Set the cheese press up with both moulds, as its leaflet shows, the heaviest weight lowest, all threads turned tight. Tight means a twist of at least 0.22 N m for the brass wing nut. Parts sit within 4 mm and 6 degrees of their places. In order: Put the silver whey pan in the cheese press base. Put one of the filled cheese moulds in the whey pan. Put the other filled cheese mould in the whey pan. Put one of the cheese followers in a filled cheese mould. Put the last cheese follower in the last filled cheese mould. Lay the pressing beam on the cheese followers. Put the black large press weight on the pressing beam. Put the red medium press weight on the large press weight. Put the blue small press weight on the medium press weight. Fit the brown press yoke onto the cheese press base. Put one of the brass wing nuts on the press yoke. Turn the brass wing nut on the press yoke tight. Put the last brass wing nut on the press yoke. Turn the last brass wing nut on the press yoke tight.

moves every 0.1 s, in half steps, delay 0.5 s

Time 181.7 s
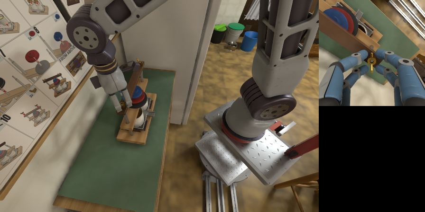C552 R468596328503600501549499413014t518485646i518515647m482515647r482485646e551493329

R500500500500616500500t500501500m500498499
R498500501500616500500t500502500
R500500500500616500500
R500500500500616500500m500498499
R500500500500616500500
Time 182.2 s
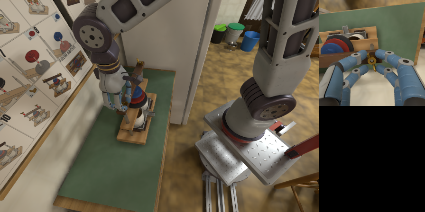C552 R468595328500600500465500406015t518484647i518515647m482516647r482485646e553492329

R500500500500616500500m500497499
R500500500500616500500
R500500500500616500500
R500500500500616500500t501502499
R500498500500616500500
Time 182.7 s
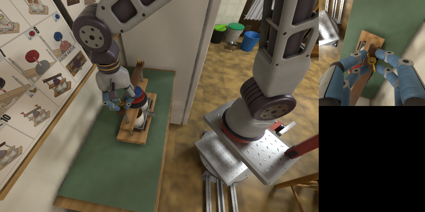C552 R468596328500600500401500487014t518484647i518515647m482516647r482485646e553492329

R500498500500618500500
R500500500500618500500m500497499
R500500500500616500500t500502499
R500500500500616500500
R500500500500616500500t499502500
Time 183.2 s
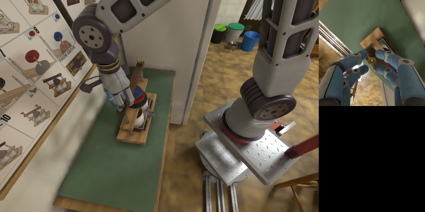C552 R468596328500600500442500582014t519485647i518515647m482515647r482485646e553492329

R500500500500616500500
R500498500500612500500t499501500m500498500
R500498500502596499500
R500500500502576499500
R500500500500542500500
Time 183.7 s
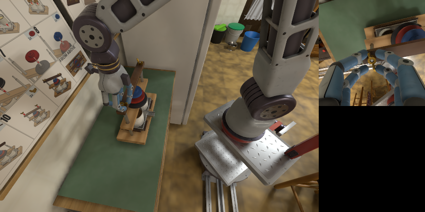C552 R468596328500600499546501589013t519485646i518515647m482515646r482485646e553492330

R500500500500514500500
Rt500501499
Rm500498499
R500498500500496500500
R500490500500472500500t501501499
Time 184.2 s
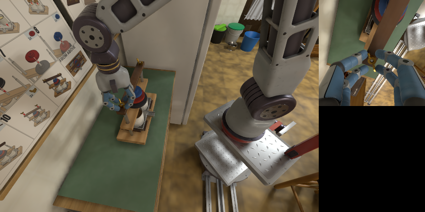C552 R468595328500600500597500523014t518485647i518515647m482515647r482485646e553492329

R500480500500442500500
R500476500500414500500t501500500m500500499
R500482500500396500500t500499501m500501500
R500490500500388500500m500502501
R500496500499384498500
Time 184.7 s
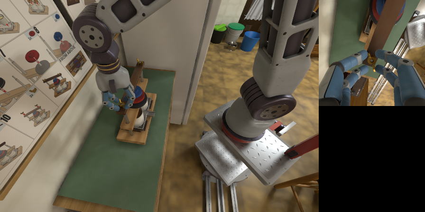C552 R468595328500600500597500524013t518485646i518515647m482514647r482485646e553492329

R500500500499382498500
R500502500498382501500
R500500500498382501500
R500500500500382500500
R500500500500382500500
